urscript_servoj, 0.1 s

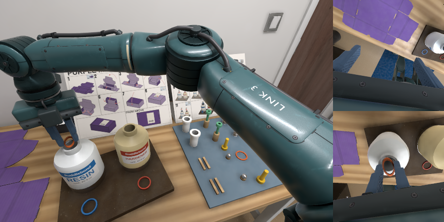R joints 108 -11 -99 61 111 -88 58, 453 129 199, -1 0 -100, 22 -98 0, 23. L joints -19 131 35 70 125 -110 15, 412 442 423, 0 0 -100, 16 -99 0, 110. Torso joints 346. Base. Head -19 36. Camera 112 -28 489, 76 -26 -59, -32 -95 0
servoj([1.8789, -0.1974, -1.7201, 1.0654, 1.9424, -1.5384, 1.0153]) # right
rq_move(201) # right
servoj([-0.3328, 2.2884, 0.6129, 1.2230, 2.1786, -1.9277, 0.2693]) # left
rq_move(0) # left
set_torso([0.346])
set_base([0.000, 0.000, 0.0000])
set_head([-0.3278, 0.6367])

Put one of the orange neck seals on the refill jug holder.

servoj([1.8702, -0.1961, -1.7244, 1.0716, 1.9359, -1.5299, 1.0187]) # right
rq_move(205) # right
set_head([-0.3256, 0.6361])
